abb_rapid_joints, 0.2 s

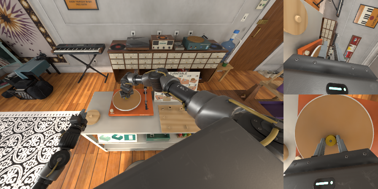R joints 74 6 -105 47 -51 -14 -51, 699 -133 107, 36 1 -93, 2 -100 0, 36. L joints 12 32 -42 106 15 -29 -59, 600 199 206, 93 -27 -25, 25 -7 97, 22. Torso joints 897. Base. Head -24 49. Camera 122 -32 790, 60 -27 -75, -41 -91 0
T_ROB_R: MoveAbsJ [73.7,6.2,-105.0,46.8,-50.9,-14.4,-50.6], vmax, fine, tool0;
T_ROB_R: g_MoveTo 36.1;
T_ROB_L: MoveAbsJ [12.0,32.1,-42.2,105.9,15.2,-28.7,-58.9], vmax, fine, tool0;
T_ROB_L: g_MoveTo 22.0;
Set_torso [897.3];
Set_base [0.0,0.0,0.0];
Set_head [-24.0,48.9];

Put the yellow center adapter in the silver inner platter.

T_ROB_R: MoveAbsJ [73.3,6.0,-105.4,45.9,-50.1,-13.8,-51.5], vmax, fine, tool0;
T_ROB_R: g_MoveTo 0.0;
